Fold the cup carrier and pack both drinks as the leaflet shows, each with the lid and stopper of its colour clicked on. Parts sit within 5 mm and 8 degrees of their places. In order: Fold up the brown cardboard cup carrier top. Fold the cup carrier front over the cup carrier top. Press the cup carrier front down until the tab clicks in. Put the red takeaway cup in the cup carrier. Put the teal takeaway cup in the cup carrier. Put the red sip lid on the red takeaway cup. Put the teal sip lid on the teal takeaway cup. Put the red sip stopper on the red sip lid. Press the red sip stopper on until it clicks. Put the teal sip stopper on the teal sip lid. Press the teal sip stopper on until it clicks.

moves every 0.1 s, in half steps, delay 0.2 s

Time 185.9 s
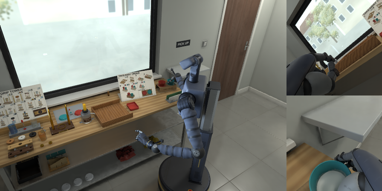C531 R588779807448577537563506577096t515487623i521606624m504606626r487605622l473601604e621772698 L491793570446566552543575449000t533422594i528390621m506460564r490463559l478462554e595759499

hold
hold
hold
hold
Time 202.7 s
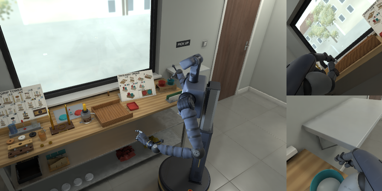C531 R590767804448577537563506577096t515487623i521606624m504606626r487606622l472604602e623770701 L491793570446566552543575449000t533422594i528390621m506460564r490463559l478462554e595759499

hold
hold
hold
hold
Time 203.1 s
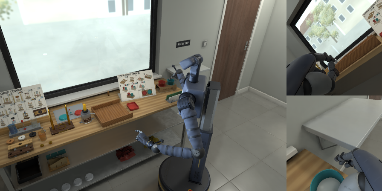C531 R590767804448577537563506577096t515487623i521606624m504606626r487606622l472604602e623770701 L491793570446566552543575449000t533422594i528390621m506460564r490463559l478462554e595759499

hold
hold
hold
hold
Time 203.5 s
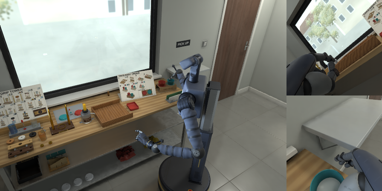C531 R590767804448577537563506577096t515487623i521606624m504606626r487606622l472604602e623770701 L491793570446566552543575449000t533422594i528390621m506460564r490463559l478462554e595759499

hold
hold
hold
hold
